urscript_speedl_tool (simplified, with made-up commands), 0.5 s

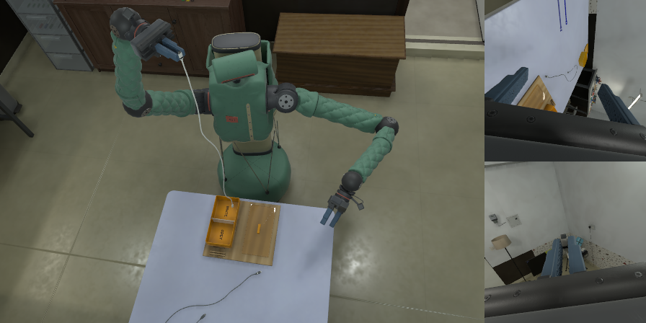R -249 709 759, 76 0 -65, -65 0 -76, 11. L 192 1629 635, -54 43 -72, -41 -88 -23, 110. Base. Camera 1889, -10 85 51, 99 11 0

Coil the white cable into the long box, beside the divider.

right: speedl(in_tool([0.000, 0.000, 0.000, 0.00, 0.00, 0.00]), a=5)
right: rq_move(254)
left: speedl(in_tool([-0.084, 0.123, 0.051, -0.28, -0.12, -0.20]), a=5)
left: rq_move(0)
set_base([0.000, 0.000, 0.000])
